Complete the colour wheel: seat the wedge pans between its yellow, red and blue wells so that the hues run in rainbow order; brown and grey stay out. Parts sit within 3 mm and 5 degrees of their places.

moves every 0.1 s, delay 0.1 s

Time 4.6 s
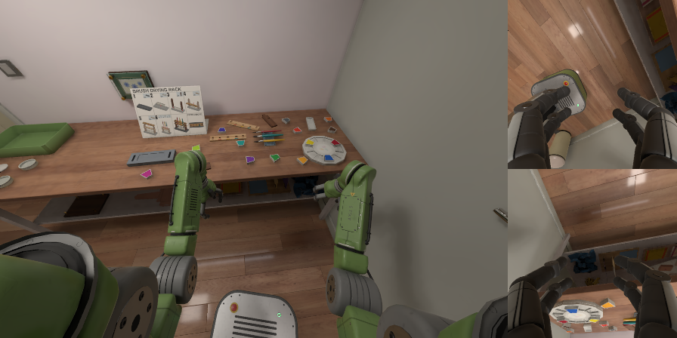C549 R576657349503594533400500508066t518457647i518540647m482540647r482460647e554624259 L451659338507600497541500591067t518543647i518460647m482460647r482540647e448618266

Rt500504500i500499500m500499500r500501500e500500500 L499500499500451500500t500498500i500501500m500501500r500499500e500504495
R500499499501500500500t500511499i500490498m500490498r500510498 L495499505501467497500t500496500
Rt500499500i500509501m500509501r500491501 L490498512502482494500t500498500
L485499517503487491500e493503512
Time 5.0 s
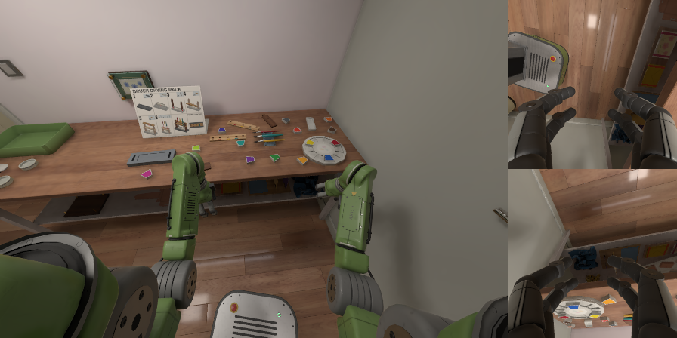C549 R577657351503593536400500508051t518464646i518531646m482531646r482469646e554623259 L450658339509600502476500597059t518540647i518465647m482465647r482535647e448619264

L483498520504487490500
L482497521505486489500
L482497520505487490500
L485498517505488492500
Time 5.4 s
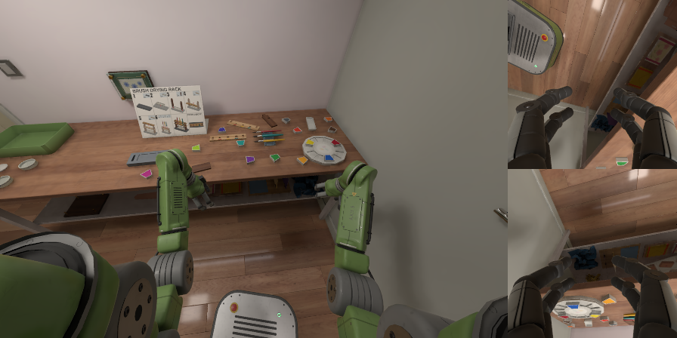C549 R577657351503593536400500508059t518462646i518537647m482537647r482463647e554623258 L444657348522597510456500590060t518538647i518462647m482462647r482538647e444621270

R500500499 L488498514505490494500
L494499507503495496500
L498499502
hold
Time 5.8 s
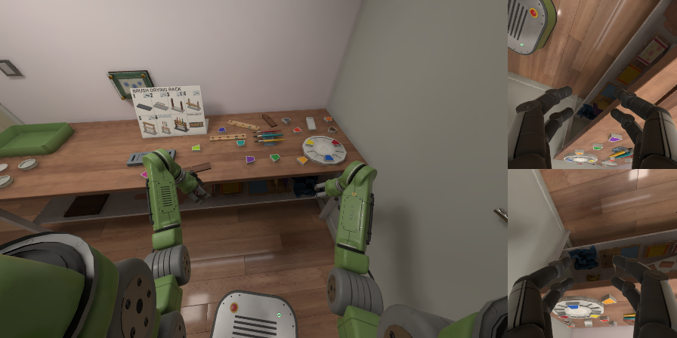C549 R577657351503593536400500508059t518462646i518537647m482537647r482463647e554623258 L439657355530593519444501583060t518538647i518462647m482462647r482538647e441624273

hold
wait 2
L500499498
R500499498
hold
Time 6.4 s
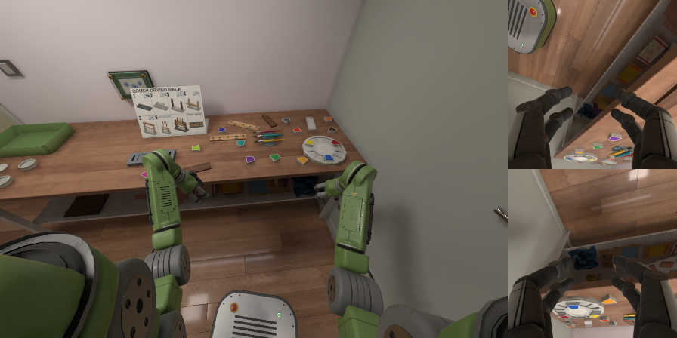C549 R577657351503593536400500508059t518462646i518537647m482537647r482463647e554623258 L439657355530593520445500583060t518538647i518462647m482462647r482538647e441624273

hold
L501500499
hold
B502502501
B508507504
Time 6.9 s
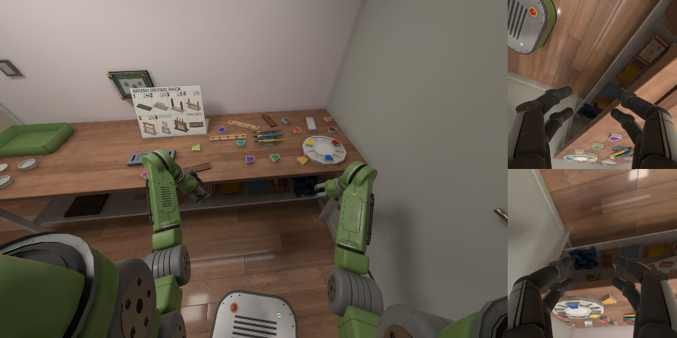C549 R577657350503593536400500508059t518462646i518537647m482537647r482463647e554624258 L439657355530593519445500583060t518538647i518462647m482462647r482538647e441624273

B516515509
B524523514
B531530518
B537535521
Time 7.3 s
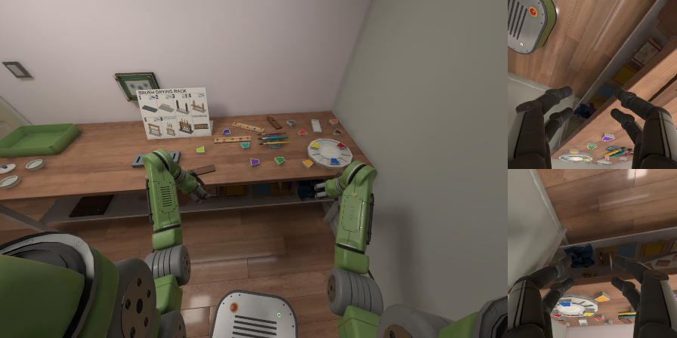C549 R576657351503593536400500508059t518462646i518537647m482537647r482463647e553624260 L438656356529593520445500583060t518538647i518462647m482462647r482538647e439624275

B541540524
B544543526
B546545527
L499499498 B547545527
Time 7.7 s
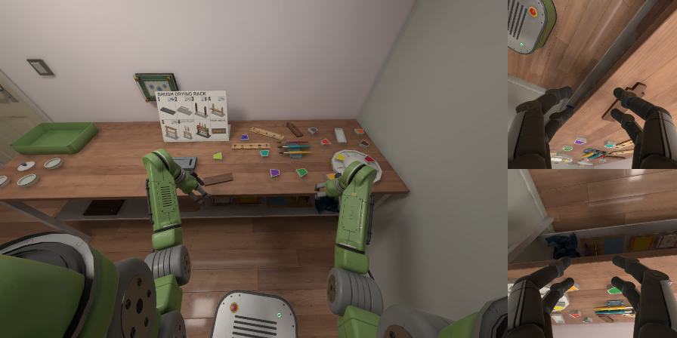C549 R577657351503593536400500508059t518462646i518537647m482537647r482463647e554623258 L439657355530593519445500583060t518538647i518462647m482462647r482538647e441624273

B545545526
B543542525
B539538523
B534532520
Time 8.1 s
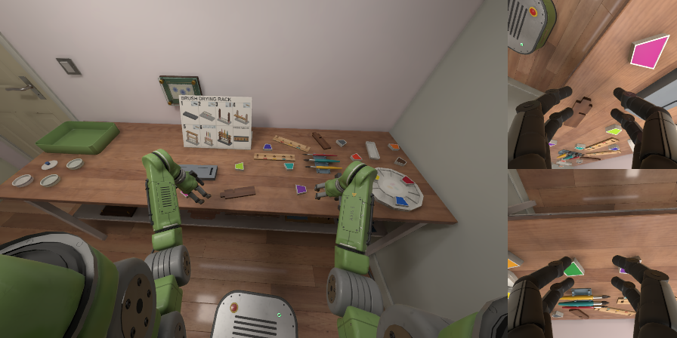C549 R577657350503593536400500508059t518462646i518537647m482537647r482463647e554623257 L439657354530593519445501583060t518538647i518462647m482462647r482538647e441624272

B527526516
B520519512
B512512507
hold
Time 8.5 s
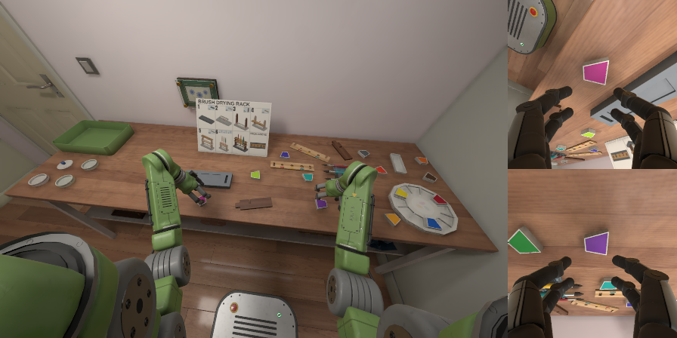C549 R578657349503593536400501508059t518462646i518537647m482537647r482463647e555623256 L440657354530593519445501583060t518538647i518462647m482462647r482538647e442624271

hold
hold
hold
hold
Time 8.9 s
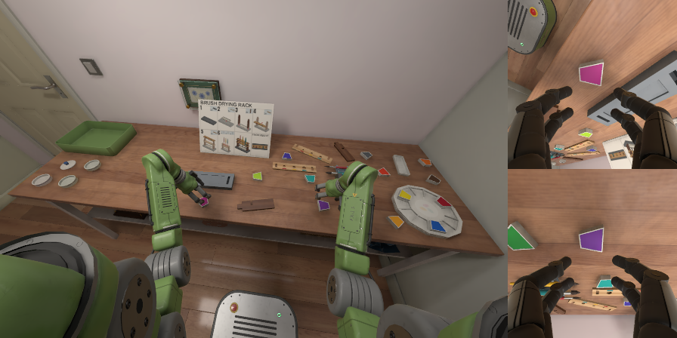C549 R577656350503593536400500508059t518462646i518537647m482537647r482463647e554624258 L439656354530593520445500583060t518538647i518462647m482462647r482538647e441624273

hold
hold
hold
hold
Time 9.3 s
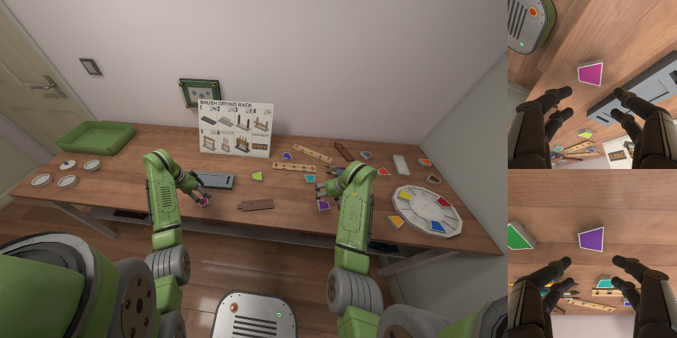C549 R577657350503593536400500508059t518462646i518537647m482537647r482463647e554623258 L439657354530593519445501583060t518538647i518462647m482462647r482538647e441624272

hold
hold
hold
hold
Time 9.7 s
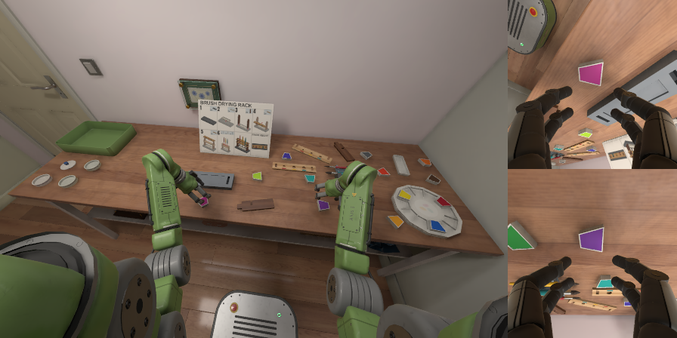C549 R577657350503593536400500508059t518462646i518537647m482537647r482463647e554624258 L439657355530593519445500583060t518538647i518462647m482462647r482538647e441624273

hold
R500506497 L502506498
R501514495 L504514497501500500500
R501523496 L504523497
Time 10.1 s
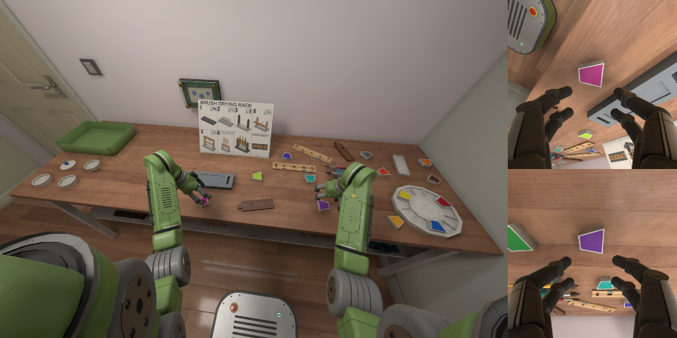C549 R577659350503593536400500508059t518462646i518537647m482537647r482463647e554624258 L440659354530593519445500583060t518538647i518462647m482462647r482538647e441625272

R500529498 L502528498
R500524499 L501523499
R500514499 L500514499
R500506499 L500506499
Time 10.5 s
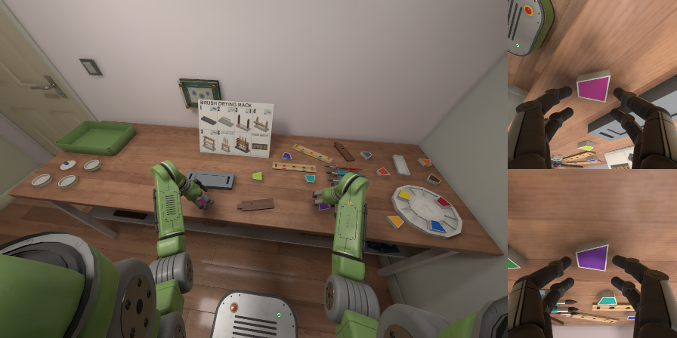C549 R577669349503593536400500508059t518462646i518537647m482537647r482463647e553628255 L441669354530593520445500583060t518538647i518462647m482462647r482538647e442629269

hold
hold
L500500499
hold
Rt500505500i500495500m500495500r500505500 Lt500495500i500505500m500505500r500495500
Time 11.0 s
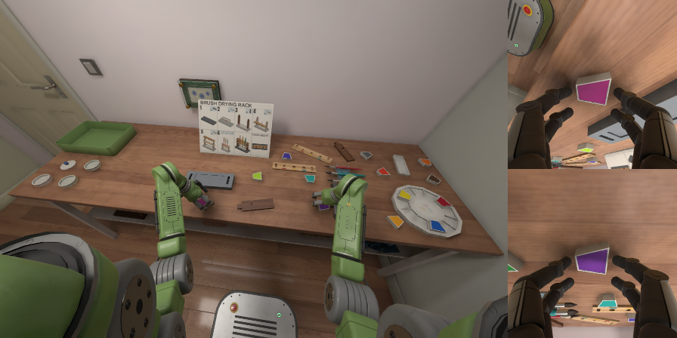C549 R577670349503593536400500508059t518462646i518537647m482537647r482463647e553629255 L440670354530593520445500583060t518538647i518462647m482462647r482538647e442630269

hold
Rt500505500i500495500m500495500r500505500 Lt500495500i500505500m500505500r500495500
Rt500505500i500495500m500495500r500505500 Lt500495500i500505500m500505500r500495500
Rt500505500i500495500m500495500r500505500 Lt500495500i500505500m500505500r500495500
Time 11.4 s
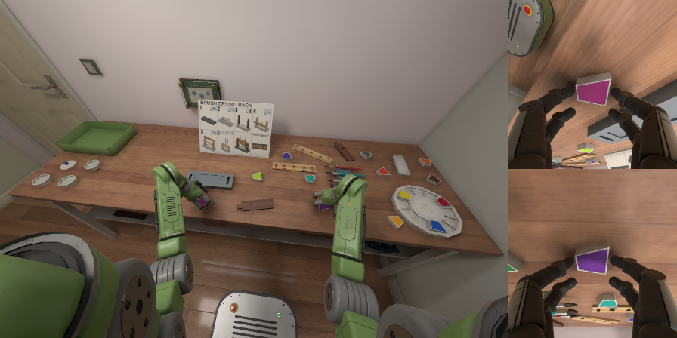C549 R577670349503593536400500508051t518467646i518533647m482533647r482467647e553629255 L440670354530593520445500583051t518534647i518466647m482466647r482534647e442630269

Rt500502499 Lt500497499i500504499m500504499r500496499
Rt500506499i500491498m500491498r500509498 Lt500493499i500510498m500510498r500490498
Rt500510498i500485496m500485496r500515496 Lt500489498i500516496m500516496r500484496
R500494499t500512497i500483495m500484495r500516495 L500495499t500488497i500518495m500516495r500484495
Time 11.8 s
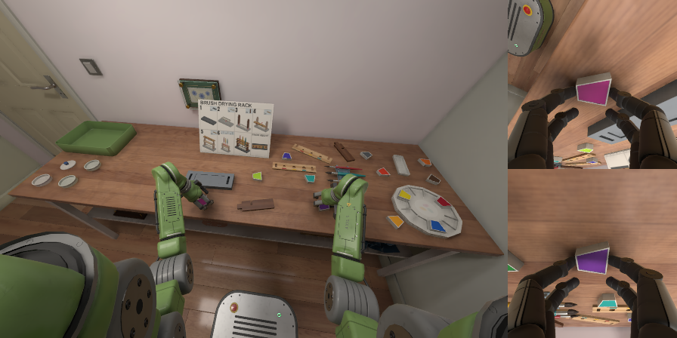C549 R577670349503593536400500508043t518470646i518529647m482528646r482472646e553629255 L440670354530593520445500583043t518530646i518470646m482472646r482528646e442630269

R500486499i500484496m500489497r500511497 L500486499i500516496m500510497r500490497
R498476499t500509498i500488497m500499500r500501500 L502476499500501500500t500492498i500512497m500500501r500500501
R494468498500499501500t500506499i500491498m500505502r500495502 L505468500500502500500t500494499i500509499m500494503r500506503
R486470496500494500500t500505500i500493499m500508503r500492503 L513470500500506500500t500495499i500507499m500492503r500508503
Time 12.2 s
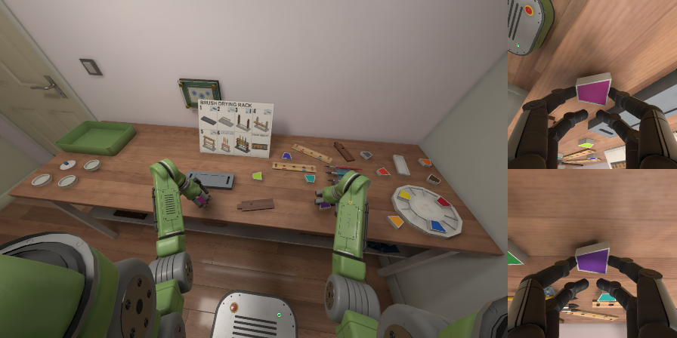C549 R577665349503593536400500508041t518471646i518528646m482514642r482486642e553627255 L441665354530593520445500584041t518528646i518471646m482486643r482514643e442628270

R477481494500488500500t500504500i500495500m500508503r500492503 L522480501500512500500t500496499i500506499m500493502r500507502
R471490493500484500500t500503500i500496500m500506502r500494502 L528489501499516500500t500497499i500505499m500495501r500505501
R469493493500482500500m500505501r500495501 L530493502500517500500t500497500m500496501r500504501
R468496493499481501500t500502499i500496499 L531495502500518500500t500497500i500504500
